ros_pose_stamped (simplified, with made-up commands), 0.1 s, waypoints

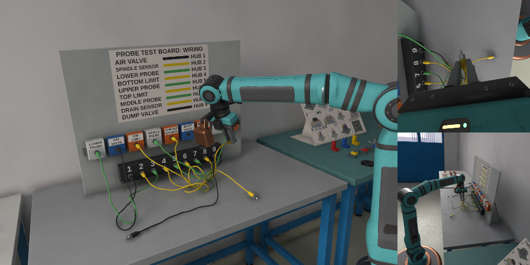R 607 28 203, -7 -37 -93, -98 19 0, 13. Base. Camera 12 948 582, 61 -74 -30, -78 -62 -5
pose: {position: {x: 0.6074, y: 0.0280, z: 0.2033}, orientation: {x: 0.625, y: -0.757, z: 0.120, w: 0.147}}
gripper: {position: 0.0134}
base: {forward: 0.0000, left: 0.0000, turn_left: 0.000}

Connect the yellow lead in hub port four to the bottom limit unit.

pose: {position: {x: 0.6442, y: 0.0135, z: 0.2045}, orientation: {x: 0.790, y: -0.583, z: 0.155, w: 0.112}}
gripper: {position: 0.0000}
base: {forward: 0.0001, left: 0.0000, turn_left: 0.000}
